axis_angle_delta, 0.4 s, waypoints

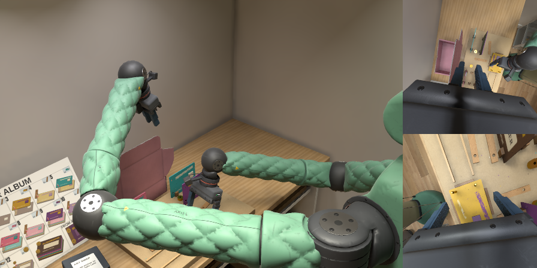R 676 242 916, -7 33 -94, 98 19 -1, 104. L 880 307 1217, 14 -32 -94, -95 -31 -4, 25. Camera -368 818 1942, 75 -42 -51, -50 -87 -2

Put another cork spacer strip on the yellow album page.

right position: 1.0 2.8 0.9; rotation: -0.10 0.07 -0.99 17.0
left position: 0.0 0.0 0.0
